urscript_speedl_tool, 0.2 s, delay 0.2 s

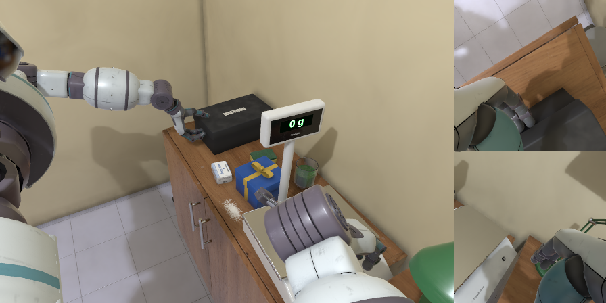R 189 542 328, 0 100 0, 89 0 45, 119, tips 21 -14 152, 30 130 154, 6 130 155. L -114 734 1128, 80 38 46, 33 -93 19, 54, tips 21 -21 153, 30 -93 155, 6 -97 155. Camera 1644, -1 62 79, 100 1 0

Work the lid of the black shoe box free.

speedl(in_tool([0.000, 0.000, 0.000, 0.00, 0.00, 0.00]), a=5) # right
rq_move(0) # right
set_thumb([0.000, 0.000, 0.000]) # right
set_index([0.000, 0.000, 0.000]) # right
set_middle([0.000, 0.000, 0.000]) # right
speedl(in_tool([0.000, 0.000, -0.005, 0.00, 0.00, 0.00]), a=5) # left
rq_move(167) # left
set_thumb([0.000, -0.011, 0.000]) # left
set_index([0.000, 0.000, -0.002]) # left
set_middle([0.000, 0.012, 0.001]) # left
